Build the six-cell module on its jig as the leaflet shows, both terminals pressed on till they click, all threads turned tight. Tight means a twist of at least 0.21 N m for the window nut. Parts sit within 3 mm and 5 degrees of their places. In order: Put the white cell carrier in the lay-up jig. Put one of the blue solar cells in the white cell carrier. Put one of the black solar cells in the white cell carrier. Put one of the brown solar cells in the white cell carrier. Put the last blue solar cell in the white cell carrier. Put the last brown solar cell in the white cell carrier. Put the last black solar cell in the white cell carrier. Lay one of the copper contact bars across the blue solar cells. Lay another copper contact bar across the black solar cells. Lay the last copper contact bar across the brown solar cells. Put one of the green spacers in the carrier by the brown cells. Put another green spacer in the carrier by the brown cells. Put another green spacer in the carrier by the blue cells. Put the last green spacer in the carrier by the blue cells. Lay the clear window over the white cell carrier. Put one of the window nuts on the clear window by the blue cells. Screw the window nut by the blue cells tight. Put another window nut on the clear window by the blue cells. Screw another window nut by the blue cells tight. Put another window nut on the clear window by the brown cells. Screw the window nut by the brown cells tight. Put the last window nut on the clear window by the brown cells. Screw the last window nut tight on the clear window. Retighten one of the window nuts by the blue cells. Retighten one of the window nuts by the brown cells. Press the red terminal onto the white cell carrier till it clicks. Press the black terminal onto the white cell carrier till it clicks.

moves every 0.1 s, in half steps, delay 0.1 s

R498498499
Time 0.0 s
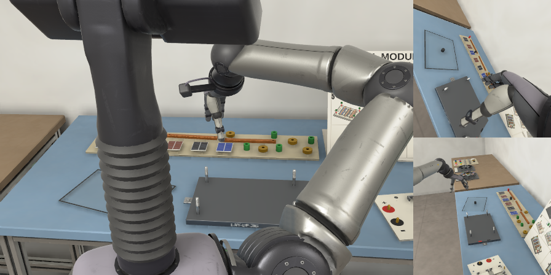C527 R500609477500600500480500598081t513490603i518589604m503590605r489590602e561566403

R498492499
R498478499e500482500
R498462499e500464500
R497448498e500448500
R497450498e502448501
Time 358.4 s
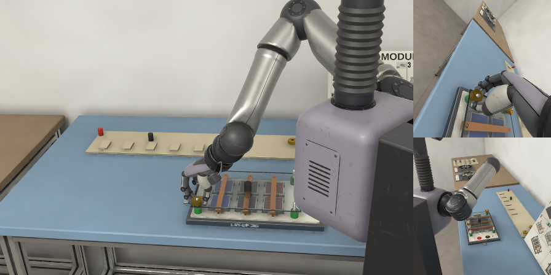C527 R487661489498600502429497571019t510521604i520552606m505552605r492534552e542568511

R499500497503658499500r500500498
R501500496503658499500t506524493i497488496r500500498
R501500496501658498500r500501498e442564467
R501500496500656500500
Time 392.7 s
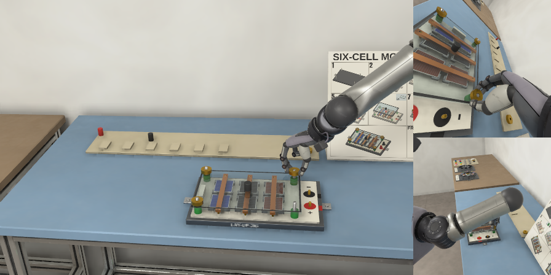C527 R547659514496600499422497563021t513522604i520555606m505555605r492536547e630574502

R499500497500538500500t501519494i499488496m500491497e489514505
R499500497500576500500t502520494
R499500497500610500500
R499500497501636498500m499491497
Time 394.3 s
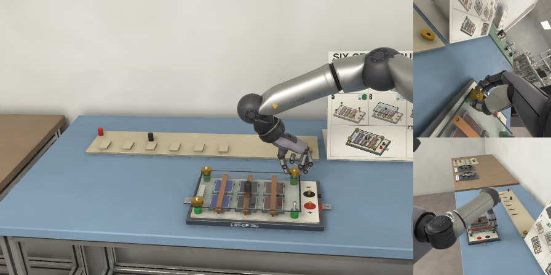C527 R547659514503600502595497470019t513523604i521554605m505554605r492536547e587592496

R500500500500654500500
R500500500500654500500
R502500501500656500500
R502500501499656502500
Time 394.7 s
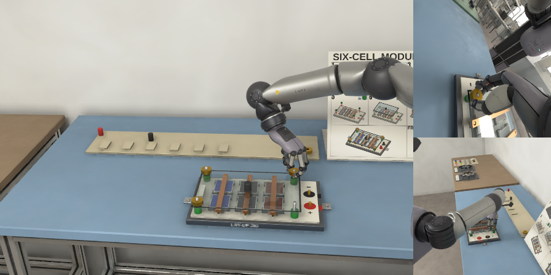C527 R547659514504600500543498410019t513523604i521555605m505553605r492536547e593596499

R502500501497656501500
R503500499497656501500e645488537
R503500499497656501500i497488496m500493497
R503500499499656502500
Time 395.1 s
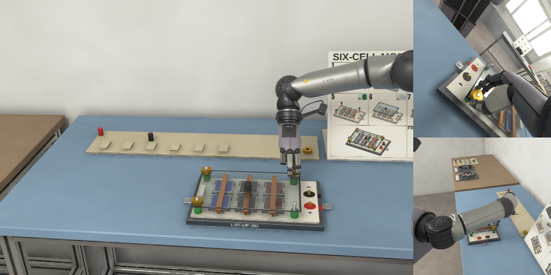C527 R547660515503600497462498407019t513523604i521555605m505554605r492536547e613594505

R503498499499650502500
R502498497498610503500
R501498496498566503500
hold
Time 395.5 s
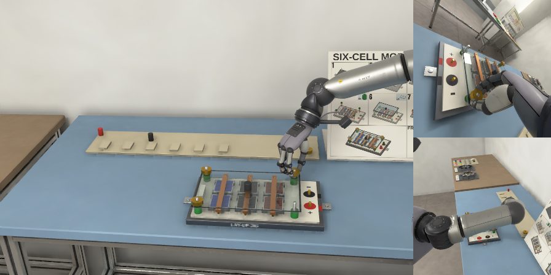C527 R547659515500600496414498449019t513523604i520555605m504554605r492536547e630590505

hold
hold
hold
R499500497502492501500t502515496i499490497m500494498
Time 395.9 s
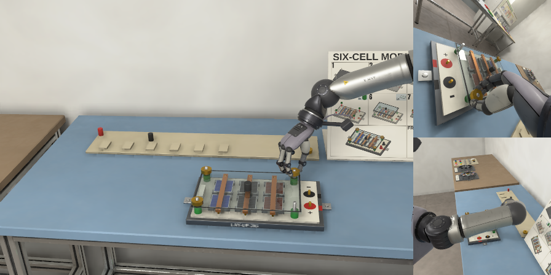C527 R547659515499600495412497453019t513523604i520555605m504554605r492536547e631590505

R499500497502480501500t501505499i500497499m500498499
R499500497502458501500t500499500i500501500m500501500
R499500497502434501500t500498500i500502500m500502500
R499500497502402501500t500497500i500503500m500503500
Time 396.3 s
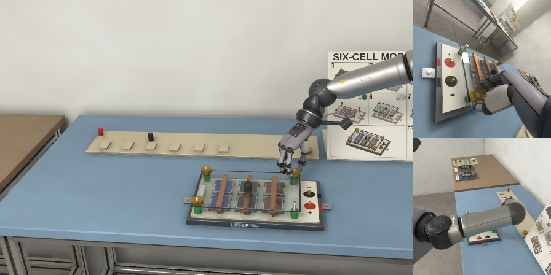C527 R547660515500600496421497439023t513521604i520557606m504556605r492536547e627591506

R499498497502376501500t500496500i500504500m500504500
R499498497499358502500i499504500m501505500r500499504
R498498496499350502500i500503500m501504500
R498496496499346502500i500501500m501502500r500499504
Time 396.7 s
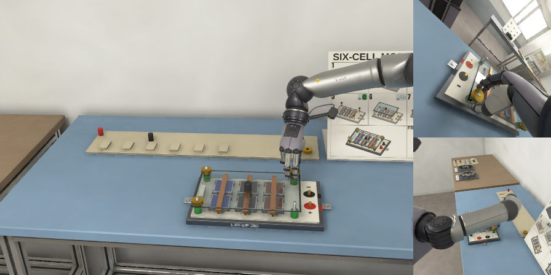C527 R547660515502600497479497402032t513517604i520561606m505561605r492535549e609595505

R498496496500346500500r500499505
R498496496500346500500
R499496497501346498500r500499503
R498496496501346498500r500500502
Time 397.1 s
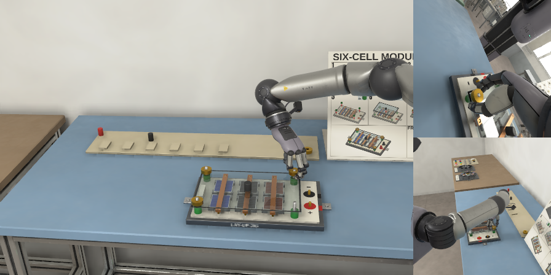C527 R547660514502600498558497418032t513517604i520562606m505562605r492534554e591597498

R499496497501346498500r500500501e465454476
R499496497501346498500
R501496498501346498500
R501498498501346498500
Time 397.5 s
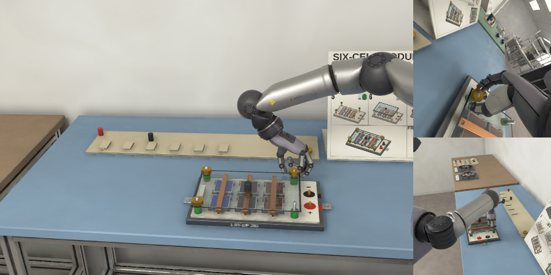C527 R547660514503600501599497488032t513517604i520562606m505562605r492534555e587590496

R501498498500346500500
R501498498498346499500
R502496497498346499500
R501498496499346497500
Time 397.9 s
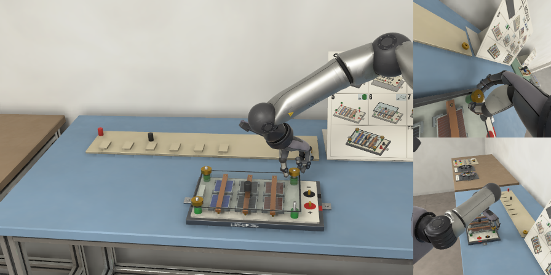C527 R547660515501600503576497565032t513517604i520562606m505562605r492534555e594580497

R501498496501346498500
R502498494501346498500
R502498494500348500500
R502498494500348500500e624484518
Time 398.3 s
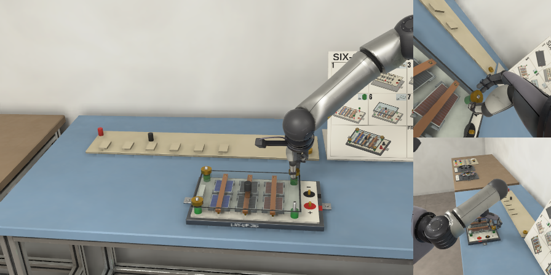C527 R547660515500600503503497600032t513517604i520562606m505562605r492534555e608573500

R501498496500346500500
R501498496500346500500
R499498497502354501500
R499498497502392501500
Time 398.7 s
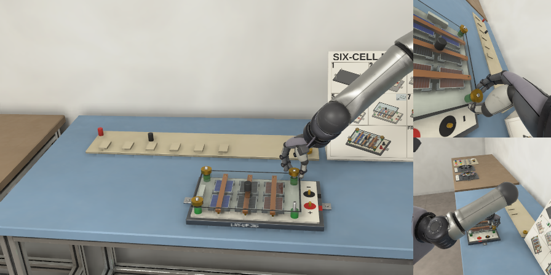C527 R547660514498600501429498570032t513517604i520562606m505562605r492534555e625571501

R498496499
hold
hold
hold
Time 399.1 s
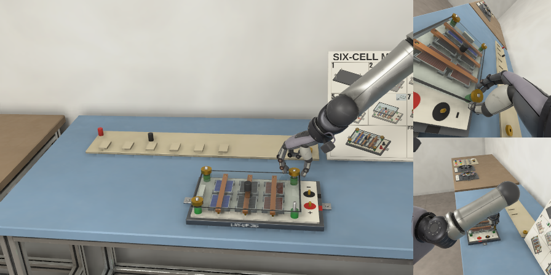C527 R547660514497600501413497549032t513517604i520562606m505562605r492534555e627569500

hold
Rt500504500i500495500m500495500
Rt500505500i500494500
Rt500505500i500494500m500495500
Rt500504500i500494500m500495500
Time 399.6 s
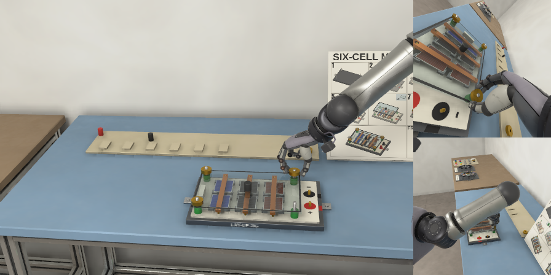C527 R547660514497600501413497549025t513520604i520557606m505557605r492534555e627569500

R499498497500502500500t500499500i500498500m500495500
R499498497500506500500t500504499i499497499m500498499
R501500498500516500500t501513497i499494498m500495498r500500498e508516506
R501500498500532500500t502520494i499491497m499492496
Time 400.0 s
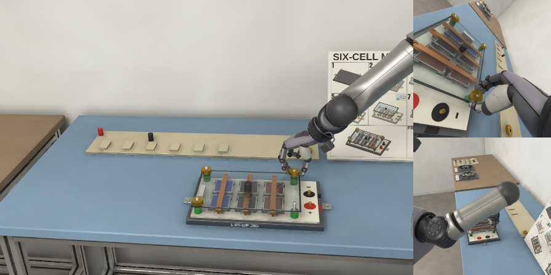C527 R547660514497600501414497551021t513521604i520555606m506555606r492534555e627570500

R499500497500570500500i499491497r500500497
R498498499500608500500t502518494i498490497m499490496
R498498499501638498500t501518494i498489497m500490496r500500498
R497498501503652499500t501520494r500500498
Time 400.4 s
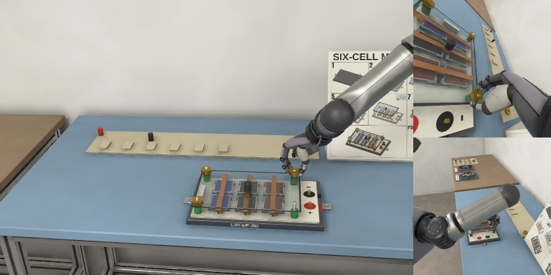C527 R547660514498600501446498584020t513522604i520554605m505555605r492534552e622572501

R498498499503658499500t502521493m500490496r500500498e374518488
R498498499503660499500r500500498
R498498499501660498500t503522493r500500498
R498498499501660498500
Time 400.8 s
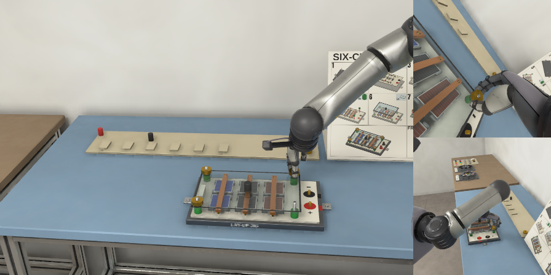C527 R547660515500600503528497596019t512522604i520553605m505554605r492534549e603576499

R498498499501660498500
R498498499501660498500r500501499
R498498499500660500500
R499500497500660500500
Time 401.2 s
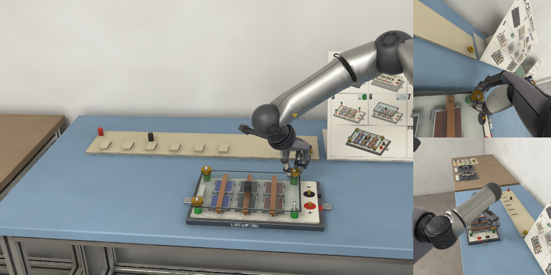C527 R547660515503600502591497541019t511522604i520553605m505555605r492535548e590584496

R499500497500660500500e463554487
R498498499500660500500t505521493r500501499
R498498499500660500500
R500498500500658500500
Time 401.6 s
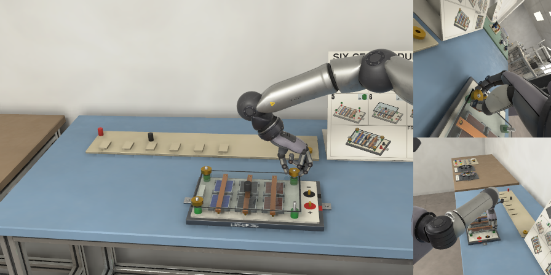C527 R547660515503600499590497457019t513523604i520554606m505555605r492536547e586592495

R500500500500658500500
R500500500500660500500
R500498500500660500500
R500498500499662502500
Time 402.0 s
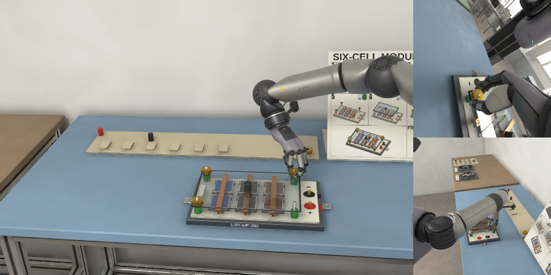C527 R547660515501600497528497404019t513523604i520554606m505555605r492536547e596595500

R502498501499660502500e651484542
R500498500499662502500i498488496m499489495
R500498500499662502500
R501498498499654502500
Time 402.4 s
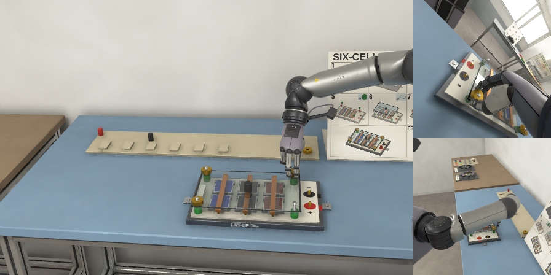C527 R547660514499600498445498417019t514523604i521554606m505555605r492536547e619591506

R501498498499612504500
R501498498499566504500
hold
hold
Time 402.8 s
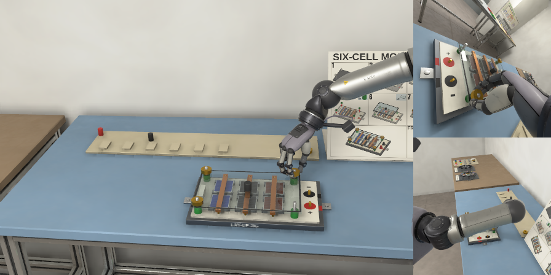C527 R547660514497600498412496452019t514523604i521554606m504555605r492536547e631587505

hold
R500498500
R500498500500498500500t501515495i498491497m500492497
R500498500500492500500t500505499i499497499m500497499
R500498500500482500500t500499500i500501500m500501500
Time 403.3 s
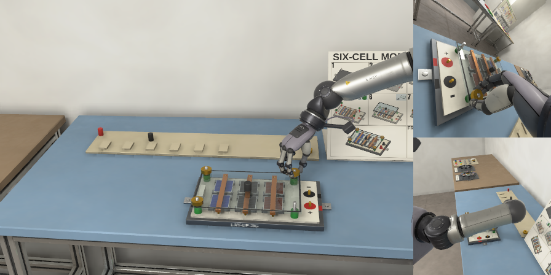C527 R547660514497600498412496453019t514523604i520554606m504555605r492536547e631587505

R500498500503458499500t500498500i500502500m500502500
R498500499503434499500t500497500i500502500m500503500
R498500499503402499500t500496500i500503500m500504500
R497500498500376500500t499496500i500505499m500504500r500499504
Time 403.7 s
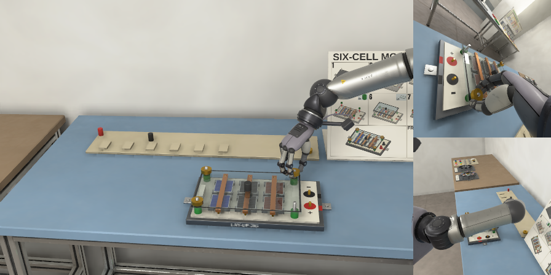C527 R547660515498600498425497434026t514520604i520558606m504559605r492536547e625590506

R498498496500358500500i499505499m501502500r500498505
R496498495497350501500t499499500i499502499r500498506
R499498494498346499500r500499504
R499498494498346499500i500499500r500500503
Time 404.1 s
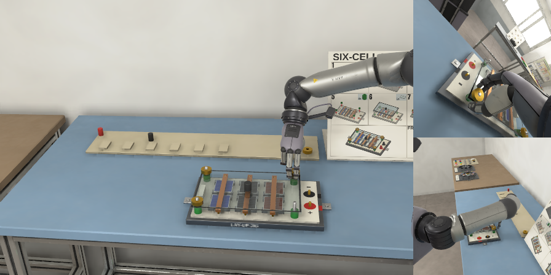C527 R547660515499600497489497401032t513517604i520563605m505561606r492534553e604595503

R499496494501346498500r500500502
R498496496501346498500
R499496497501346498500
R499496497501344498500
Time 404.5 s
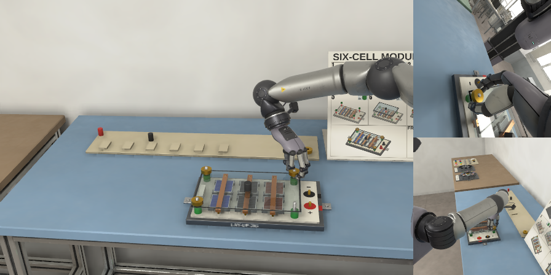C527 R547660515501600497566497425032t513517604i520562605m505561606r492534555e589596497

R499496497501344498500
R499498497501344498500
R499498497503346499500
R501498498503346499500
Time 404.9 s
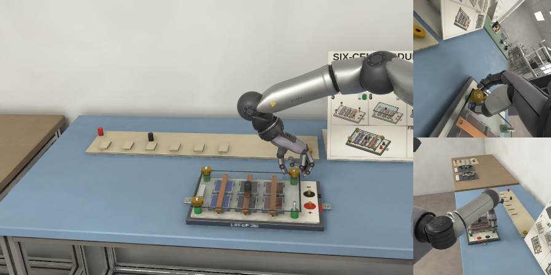C527 R547660515503600500600497498032t513517604i520562605m505561606r492534555e588588496

R499496497500348500500
R501496496500348500500
R501498496500348500500
R501498496500346500500
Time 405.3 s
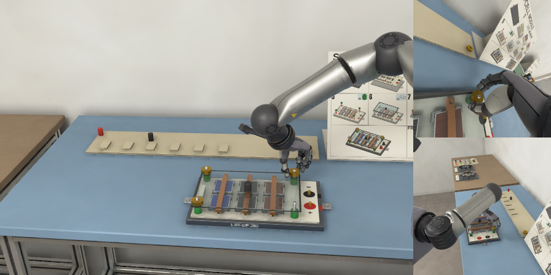C527 R547660515502600503569497572032t513517604i520562605m505561606r492534555e597579498

R501498496500346500500
R502498494501346498500
R502498494500346500500
R501498496500346500500e625494513
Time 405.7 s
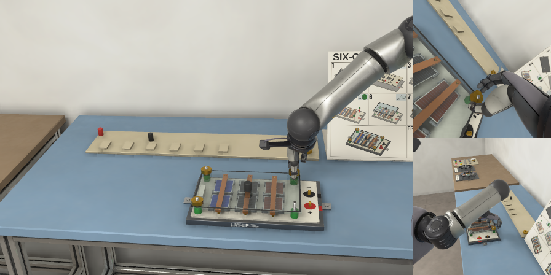C527 R547660515500600503493497600032t513517604i520562605m505561606r492534555e612573501

R501498496500346500500
R499498497502354501500
R499498497501392503500
R500496500501438503500
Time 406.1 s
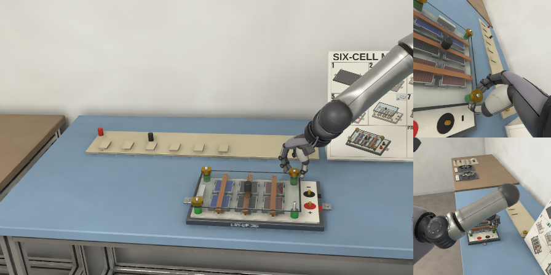C527 R547660514498600502423498563032t513517604i520562605m505561606r492534555e627571501

hold
hold
hold
hold
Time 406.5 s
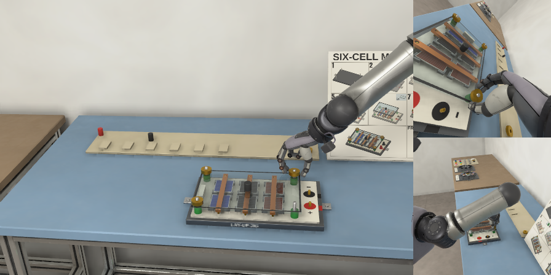C527 R547660515497600501412497548032t513517604i520562605m505561606r492534555e628570500

Rt500504500i500497500m500495500
Rt500505500i500496500m500494500
Ri500496500m500494500
Rt500504500i500496500m500494499
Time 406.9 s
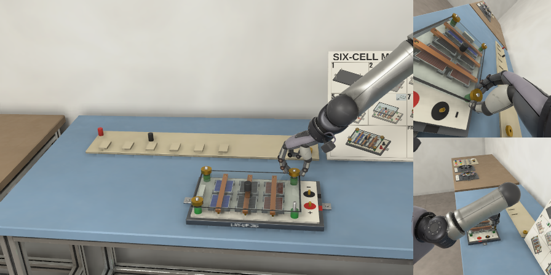C527 R547660515497600501413497548024t513521604i520558605m505556606r492534555e628570500

R498498499500504500500t500499500i500496500m500499499
R499498497500506500500t499500500i500501500m500499499
R499498497502516501500t500509498i500498499m500495498
R499500497502532501500t501517495i499494498m500492497r500500498
R498500496500570500500t502522493i499490497m499489496
